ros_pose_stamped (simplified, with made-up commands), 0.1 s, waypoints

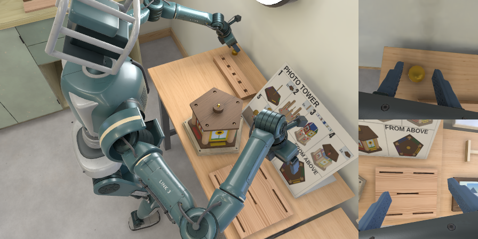R 444 -410 268, 34 -15 -93, 24 -94 24, 96. L 708 283 51, 57 -6 -82, -13 -99 -1, 50. Base. Camera 24 -649 1052, 20 52 -83, 93 -38 -1
right_pose: {position: {x: 0.4443, y: -0.4105, z: 0.2684}, orientation: {x: 0.971, y: 0.142, z: 0.161, w: 0.102}}
right_gripper: {position: 0.0959}
left_pose: {position: {x: 0.7081, y: 0.2831, z: 0.0513}, orientation: {x: 0.952, y: -0.065, z: 0.298, w: 0.013}}
left_gripper: {position: 0.0495}
base: {forward: 0.0000, left: 0.0000, turn_left: 0.000}

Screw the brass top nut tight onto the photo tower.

right_pose: {position: {x: 0.4442, y: -0.4098, z: 0.2677}, orientation: {x: 0.972, y: 0.141, z: 0.160, w: 0.100}}
left_pose: {position: {x: 0.7073, y: 0.2812, z: 0.0193}, orientation: {x: 0.951, y: -0.086, z: 0.297, w: 0.020}}
base: {forward: 0.0000, left: -0.0001, turn_left: 0.000}
